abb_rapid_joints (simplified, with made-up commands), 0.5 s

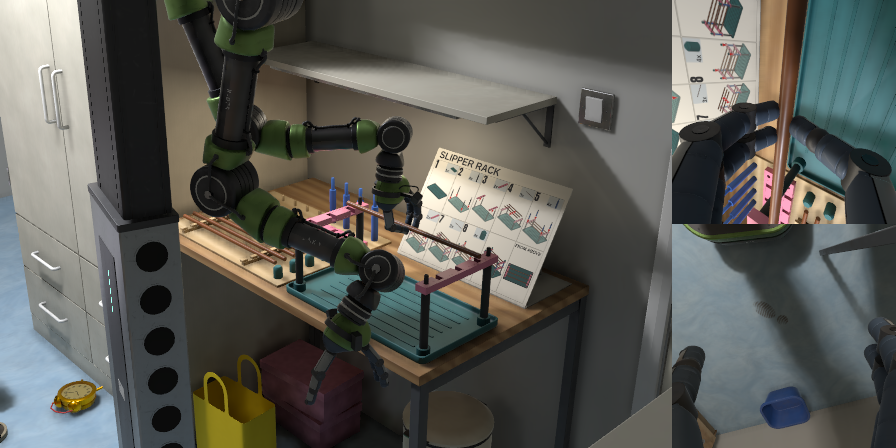R joints 53 -20 97 -31 -102 -52, 152 -408 79, 0 0 -100, 100 0 0, 126, tips 0 -75 146, 12 74 147, -12 74 147. L joints -36 13 84 8 -103 52, 505 -39 197, 48 13 -87, -84 -22 -50, 7, tips 0 12 145, 12 -11 146, -12 -11 146. Torso joints 839. Base. Camera -502 -1652 1007, 42 82 -39, 89 -45 0
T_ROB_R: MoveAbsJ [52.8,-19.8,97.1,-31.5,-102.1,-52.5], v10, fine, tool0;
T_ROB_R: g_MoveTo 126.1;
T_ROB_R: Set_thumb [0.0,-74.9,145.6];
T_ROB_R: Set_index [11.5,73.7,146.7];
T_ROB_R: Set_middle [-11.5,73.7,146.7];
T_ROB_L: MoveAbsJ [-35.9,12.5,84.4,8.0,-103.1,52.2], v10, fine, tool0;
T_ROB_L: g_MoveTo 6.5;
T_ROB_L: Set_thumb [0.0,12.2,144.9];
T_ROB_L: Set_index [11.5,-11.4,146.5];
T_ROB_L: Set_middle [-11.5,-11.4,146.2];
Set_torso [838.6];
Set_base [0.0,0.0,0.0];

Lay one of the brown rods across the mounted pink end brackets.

T_ROB_R: Set_index [11.5,73.6,146.8];
T_ROB_R: Set_middle [-11.5,73.6,146.8];
T_ROB_L: MoveAbsJ [-35.8,12.4,81.3,7.9,-99.9,51.6], v40, fine, tool0;
T_ROB_L: g_MoveTo 0.0;
T_ROB_L: Set_thumb [0.0,1.1,140.7];
T_ROB_L: Set_index [11.5,-1.5,142.6];
T_ROB_L: Set_middle [-11.5,-3.0,142.8];
